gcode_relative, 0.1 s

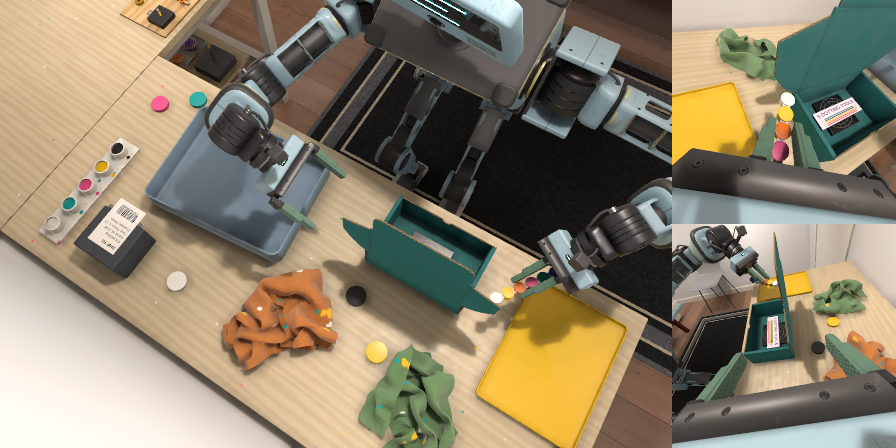R 586 -38 230, -5 84 -54, 100 7 2, 110. L 507 362 130, 64 -44 -64, -57 -82 -1, 23. Base. Camera 889 240 1124, -28 -24 -93, -54 84 -5

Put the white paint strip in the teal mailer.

T2 G91 G1 X0.2 Y-22.5 Z-1.7 A-0.4 B0.0 C-6.0 S19.9
